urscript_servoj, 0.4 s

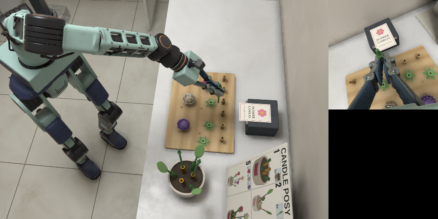R joints 15 54 54 110 53 -33 102, 628 286 179, 64 31 -70, 40 -91 -4, 4. Torso joints 420. Camera 916 -268 1162, -35 34 -87, 78 62 -7
servoj([0.2679, 0.9464, 0.9395, 1.9190, 0.9178, -0.5790, 1.7846])
rq_move(247)
set_torso([0.420])

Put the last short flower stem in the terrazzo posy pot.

servoj([0.4709, 0.8206, 0.9868, 2.0077, 1.0046, -0.5346, 1.8303])
rq_move(255)
